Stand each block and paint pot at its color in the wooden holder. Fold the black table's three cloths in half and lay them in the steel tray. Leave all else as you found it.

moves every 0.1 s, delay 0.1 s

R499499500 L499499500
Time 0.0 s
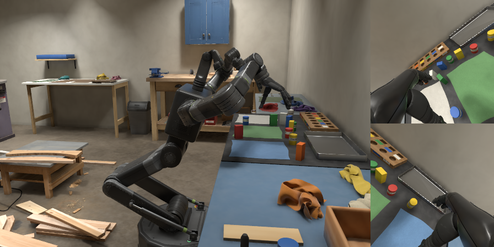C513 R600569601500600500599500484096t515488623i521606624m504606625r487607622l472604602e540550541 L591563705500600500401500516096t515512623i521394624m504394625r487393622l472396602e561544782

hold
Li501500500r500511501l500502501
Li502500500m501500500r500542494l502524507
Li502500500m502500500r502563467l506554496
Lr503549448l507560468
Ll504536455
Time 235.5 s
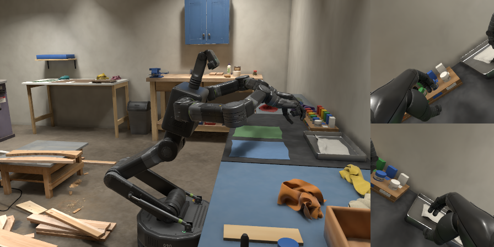C513 R636592630543590500589458481035t515522625i523571626m506572625r490540566l479539560e550570570 L647591681540591487411542519035t515478625i523428626m506428626r490460566l479461560e592561771

hold
hold
hold
R493500501500500501500 L494500501500500501500
R487501503501500503500 L487501503501500503500
R477503505501500506500 L477503506501500506500
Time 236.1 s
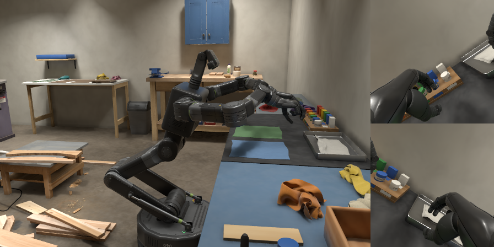C513 R636592631543590500589458481035t515522625i523572626m506572625r490540566l479539560e550570570 L647591681540591486411542519035t515478625i523428626m506428626r490460566l479461560e592561772

R470504507501500508500 L470504508501500508500i500501500
R465506508501500510500 L464506509501500510500e495495508
R463507509502500510500 L462507509502500510500
R462507508502500511500 L462507509502500510500
R461508508502500511500t500501500 L462508510502500511500m500501500
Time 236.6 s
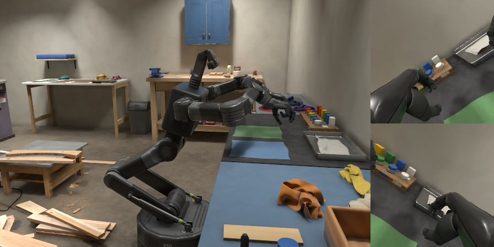C513 R620595635530595502594471480035t515522625i523572626m506572625r490540566l479539560e547569568 L631595685527596488406529519035t515478625i523429626m506428626r490460566l479461560e590559776

R462507508502500511500 L462507510502500511500
R462507509502500511500 L462507510502500511500
R462507509501500511500 L462508509502500511500e497497504
R462508509501500511500i500499500m500499500 L462509509502500511500t500499500e497497505
R465512508501500510500 L465513509502500510500e497497504
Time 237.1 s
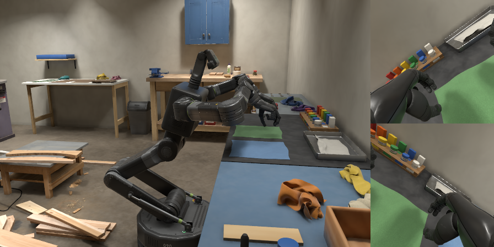C513 R603599638514599505597487479034t515522625i523572626m506572625r490540566l479539560e546568567 L614598689512599490403513520034t515478625i523429626m506429626r490460566l479461560e588559778

R470518507502500509500 L470517508502500508500e499502502
R479524505 L480524505502500506500
R490526503 L490526502
R497522501500499501500 L497522500
R499515500 L498515500
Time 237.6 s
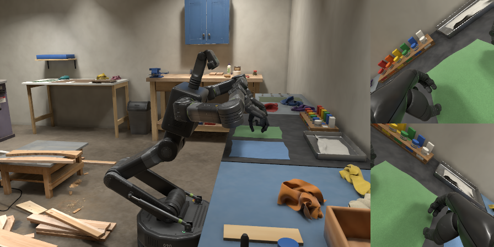C513 R591608641503600507598498479033t515522625i523571626m506571625r490540566l479539560e545571567 L602608692500600493402501520033t515477625i523429626m506429626r490460566l479461560e588560779

R499506500 L499506500
hold
hold
hold
R500501500 L499501500
R500502500 L499502500
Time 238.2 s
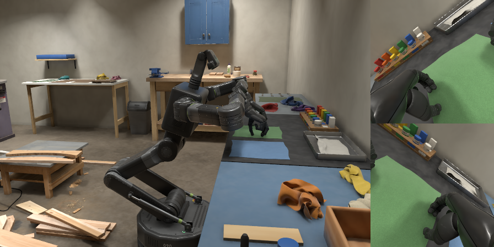C513 R591612641503600507598499480033t515522625i523571626m506571625r490540566l479539560e545573566 L602612692500600493402501520033t515477625i523429626m506429626r490460566l479461560e589563779

R499503500 L499503500
R499502501 L499503500
R499503501 L499503500
R499504501 L499503500
R499503500
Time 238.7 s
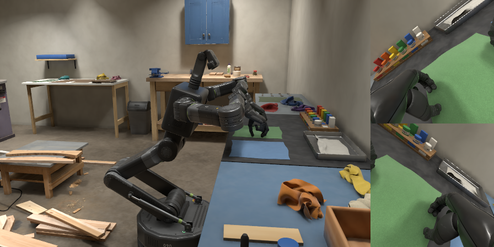C513 R591613641503600507598498480033t514523625i523571626m506571625r490540566l479539560e545574566 L602613692500600493402502520033t515477625i523429626m506429626r490460566l479461560e589564779

Rt501500500
hold
L499503500
Lt500500499
Rm500501501
Rt501500500
hold
R499502500500500501500
Rt501502500i500499500m500499500 Lt500496500i500505499m500504500
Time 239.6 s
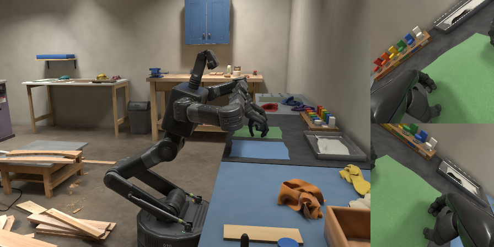C513 R591613641503600507598499480033t515522624i523571626m506570625r490540566l479539560e545574566 L602613692500600493402502520034t515478624i523429626m506429625r490460566l479461560e589564779

Rt501509498i500495499m500496499r500500499l500500499
Rt502518496i499491498m500492498r500500497l501500497 Li500503500
Rt502523493i499489497m499489496 L498502500m501500500
Rt501516495i499491498m499489497r500500497l501501497 Li500501500m500502500r500500499
R498501501r500500497l501501497 L498501500t501487497i500505498m500507498r500500498l500499498
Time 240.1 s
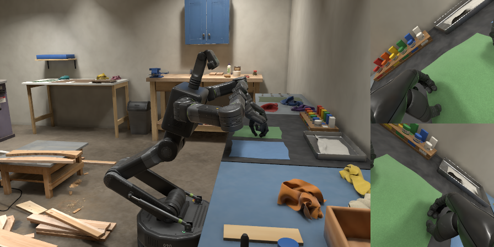C513 R591614641502600507598499480004t517542619i523560623m506562622r490540563l479539557e545574566 L602613692500600493402501520031t515478624i523433625m506430625r490460566l479461560e589564779

R499499500t498483506i501508503m501507504r500500502l500500502 L499499500t502479494i499509497m499511496r500500497l501500497
Ri501510503r500500502l500499504 Lt502479494i499509497m500511496r500500497l501500497
Ri502511503m501509504r500500502 Li499507498m500507498r500500497l501499497
Rt500492501i501508501m500507502r500500502 Li500505500m500504500r500500497l501500498
Rt500493501i501506501m500507502 Lt500497500i500504500m500504500r500500497l500500498
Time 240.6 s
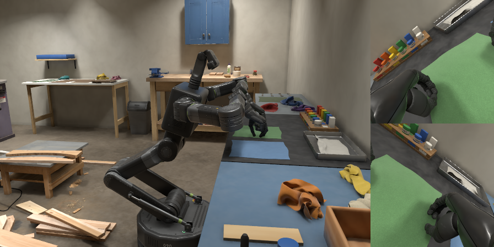C513 R591613641502600507598499480020t515530624i524567626m506564624r490540564l479539559e545574566 L602613692500600493402501520000t517455618i523444622m506443621r490460561l479460555e589564779

Rt500497501i501503500m500505502r500500502 Lt498516506i501492503m500494504r500500499l500500499
Rt500503501i500495500m500498501 Lt498510506i501497503m500498504r500499505l500500505
Lt499505504i501500502m500500503
R499502500t500504500i499494500m500496501 Lt500497501i500505500m500504500
R499503500t500506499i500494499m500495500 Lt500494500i500506500m500506500
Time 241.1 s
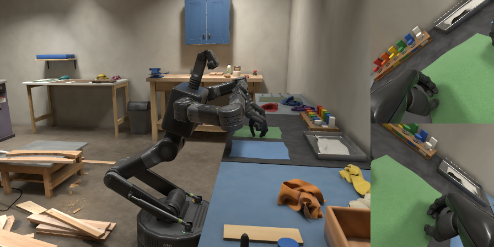C513 R591613641502600507598499480019t515529625i524563626m506564625r490540566l479539560e545574566 L602613692500600493402501520006t515463624i524443626m506442626r490459565l479461559e589563779

Ri500494500m500499500 Lt500495500i500506500m500506500
R498503501t500505500i500495500m500501500 L499501500t500495500i500506500m500506500
R498502501i500495500 L498502500t500495500i500507499m500507499
Rt500504500i500494500 L498503500t500495500m500501499
Rt500505500i500494500 Lt500495500
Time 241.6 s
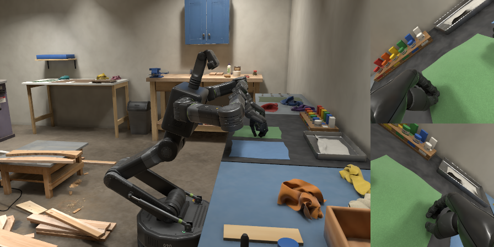C513 R591613641502600507598499480009t515536625i524556626m506563625r490540566l479539560e545574566 L602613692501600493402502520000t515458625i525450626m506447626r490459566l479461560e589563779

Rt500505500i500494500 Lt501494498i498504499m500505498
Rt500506499i500494498 Lt502484494i496509497m499511497r500500498l500500498
Rt500507498i499496499m500497499 Lt503476489i495514494m499515494r500500497
Rt501516495i498494498m500492498r500501498l500501498 Lt503475489m499512494l500500497
Rt502524490i497491496m500489496r500500497l501500497 Lr500500497
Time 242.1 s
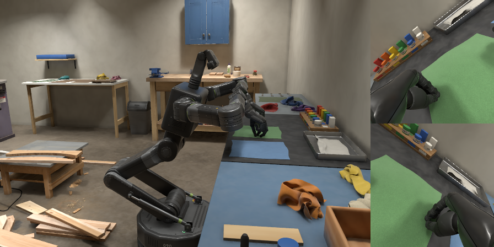C513 R591613641502600507598500480003t515538625i524548625m506563625r490540566l479539560e545574566 L602613692500600493402502520000t515454624i526453625m506451625r490459563l479460558e589564779

R500501500t503525489i497490496m499490496r500500497l501500497 L499502501r500500497l501499498
Rt503522490r500500497l501500497 L499501501t502483492i494509496r500500497l501499498
Rr500500497 Lm501505498r500500497l500499498
Rt504516493r500500497l500500498 Li495510495l500500498
Rr500500497l500500498 Lr500499497l500500498
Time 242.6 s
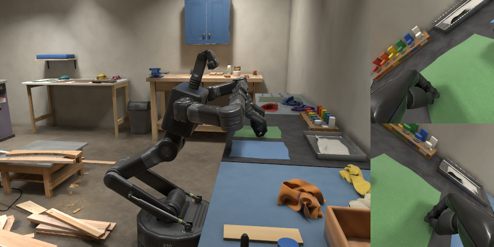C513 R591614641502600507598500480000t514548622i524546624m505555622r490540561l479539555e545574566 L602614692500600493402501520000t514447622i523452625m504459621r490459559l479459554e589564779

Rl500500498 Ll500499498
Rm500495498r500501497l500501498 Lr499499498l500499498
Lr499499499
Rl500501499 Lr499499499
R499500500r499501499l500501499 Lr500498499
hold
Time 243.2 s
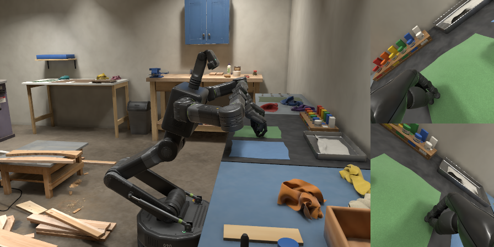C513 R591614641502600507598500480000t514549622i524546624m505556622r490542556l478542551e545574566 L602614692500600493402501520000t514445621i524455624m504459622r490457556l478458551e589564779

Rr499501499l500501499 Lr500499500
Rr500502499
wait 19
R499495500t504514493 L499496500t503488494i496508496m501502498
R499491500t503507497i497497498m500496500r500498502l500499501 L499492500t502496498i497504498m501499500r500502502l500501501
R499489500t502491502i500509502m501503502r500499504l501498506 L499489500t500511502i499494501m501490503r500504505l501501503
R499490501t501489503i501510502m501500502r500499506l501498505 L499489500t499513503i499494501m501489504r500502508l501502507
R500493502499499500500t502485503i501511501m501505502r500499505l501499506 L497492502500499500500t500519504i500490501m501483505r500501507
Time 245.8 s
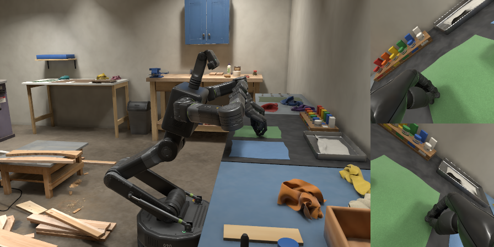C513 R591611641502600507598500480000t513546622i524549625m506557624r490542559l479540554e545572566 L602611692500600493402501520000t515445620i524452624m505458620r490460560l479460553e589563779

R501496503499498500500t501483502i500514501m500510501 L496495503501498500500t499525504i501487502m501479506
Rt500483500i500517499m500515500r500500502l500500502 L496498503501498500500t498531504i502482503m500474507r500500502l500500502
R500499501t500482500i499519500m500517500r500500502l500500502 Lt498535505i502474504m500469509
R499499500500499500500t500485500i499515500m500514500r500500502l500500501 Lt498541506i503471505m500464510
Rm500508500r500500502 Li500483500m500480502
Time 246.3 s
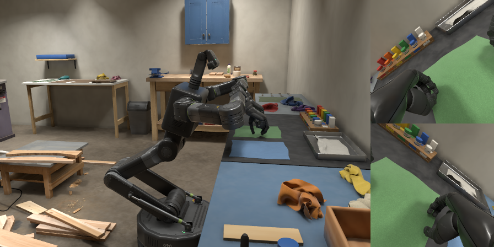C513 R591610642502600506598500482040t515519625i524575626m506575625r490541564l479539559e546572567 L601610693500600494402501518026t514472623i525430627m505433625r490460566l479461559e589562779

R499500500 Lt500510500
L499500500i499497499
L499501500t501501501
R499500500r500499500
R499501500 L499501501m501500500
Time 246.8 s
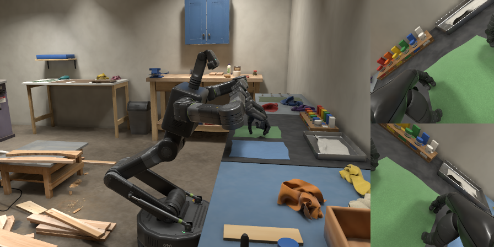C513 R591610641501600506598500483052t515513625i523580626m506580625r490541566l479539560e546572567 L601610693500600494402501518053t514488623i525419626m505420626r490460566l479461559e589562779

R499502500 L499501501t501499500i499501499
R500502500 L499502500
R500502500 L500502500
R499502500 L500502500
R499502501 L499502500
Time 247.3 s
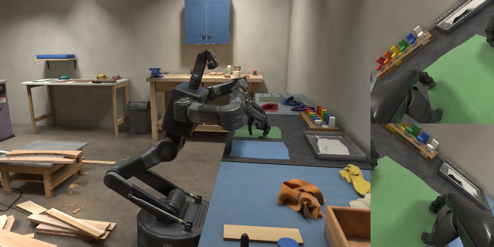C513 R592611641501600506598500482052t515513625i523580626m506580625r490540566l479539560e546573567 L601612693500600494402501518052t515487624i524420625m506420626r490460566l479461559e589563779

L499501500
hold
R499499500
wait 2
R499500500 L499500500
R499502500 L499502500
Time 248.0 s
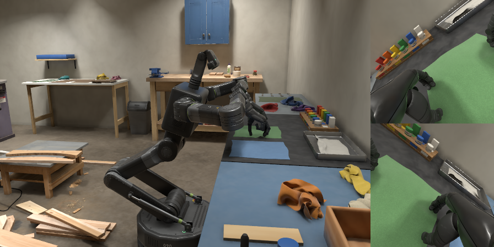C513 R591612641501600506598500482052t515513625i523580626m506580625r490540566l479539560e546573567 L601612693500600494402501518052t515487624i524420625m506420626r490460566l479461559e589563779

R499504501 L499504500
R499504501 L499504500
R499505501 L499505500
hold
Rt501501499 Lt500500501
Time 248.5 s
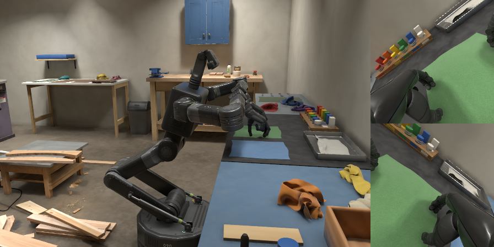C513 R591613642502600506598499482053t514513625i523580626m506580625r490540566l479539560e546574567 L601613693501600494402502518052t515487624i524420625m506420625r490460566l479461559e589564778

L499504500
Lt501500501
hold
Rt502503500m501501501 L498504500500500500500t501500500
Rt502503501 Lm501499500
hold
Rt501504501i500498500m500499501 Lt501498500i500502500m501502500
